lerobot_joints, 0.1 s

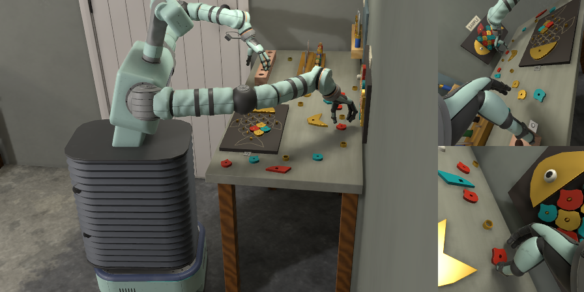R joints 105 25 -68 36 93 -66 35, 776 -49 34, 0 0 -100, 95 32 0, 40, tips 13 13 104, 18 65 105, 3 66 105. L joints -42 109 65 115 129 -58 5, 480 320 104, 0 0 -100, -76 65 0, 81, tips 13 10 103, 18 -89 104, 3 -90 105. Torso joints 117. Base. Camera 474 -1716 897, -7 86 -50, 100 5 -6
{"right_j1.pos": 104.8, "right_j2.pos": 25.4, "right_j3.pos": -68.1, "right_j4.pos": 36.3, "right_j5.pos": 92.8, "right_j6.pos": -66.2, "right_j7.pos": 35.2, "right_grip.pos": 50, "right_thumb_x.pos": 12.5, "right_thumb_y.pos": 13.0, "right_thumb_z.pos": 104.2, "right_index_x.pos": 18.1, "right_index_y.pos": 65.4, "right_index_z.pos": 105.2, "right_middle_x.pos": 3.2, "right_middle_y.pos": 66.1, "right_middle_z.pos": 105.5, "left_j1.pos": -41.5, "left_j2.pos": 109.0, "left_j3.pos": 64.7, "left_j4.pos": 115.3, "left_j5.pos": 128.6, "left_j6.pos": -57.9, "left_j7.pos": 5.3, "left_grip.pos": 100, "left_thumb_x.pos": 12.7, "left_thumb_y.pos": 10.3, "left_thumb_z.pos": 103.3, "left_index_x.pos": 17.8, "left_index_y.pos": -89.0, "left_index_z.pos": 104.3, "left_middle_x.pos": 3.4, "left_middle_y.pos": -89.5, "left_middle_z.pos": 105.2, "t1.pos": 116.8, "forward.pos": 0.0, "left.pos": 0.0, "turn_left.pos": 0.0}

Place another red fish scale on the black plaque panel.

{"right_j1.pos": 103.4, "right_j2.pos": 26.4, "right_j3.pos": -68.5, "right_j4.pos": 39.1, "right_j5.pos": 91.5, "right_j6.pos": -64.9, "right_j7.pos": 36.3, "right_grip.pos": 50, "right_thumb_x.pos": 12.6, "right_thumb_y.pos": 13.2, "right_thumb_z.pos": 104.2, "right_index_x.pos": 18.0, "right_index_y.pos": 65.1, "right_index_z.pos": 105.2, "right_middle_x.pos": 3.2, "right_middle_y.pos": 66.1, "right_middle_z.pos": 105.4, "left_j1.pos": -41.5, "left_j2.pos": 109.0, "left_j3.pos": 64.7, "left_j4.pos": 115.3, "left_j5.pos": 128.6, "left_j6.pos": -57.9, "left_j7.pos": 5.3, "left_grip.pos": 100, "left_thumb_x.pos": 12.7, "left_thumb_y.pos": 10.3, "left_thumb_z.pos": 103.3, "left_index_x.pos": 17.8, "left_index_y.pos": -89.0, "left_index_z.pos": 104.3, "left_middle_x.pos": 3.4, "left_middle_y.pos": -89.5, "left_middle_z.pos": 105.2, "t1.pos": 116.8, "forward.pos": 0.0, "left.pos": 0.2, "turn_left.pos": 0.0}
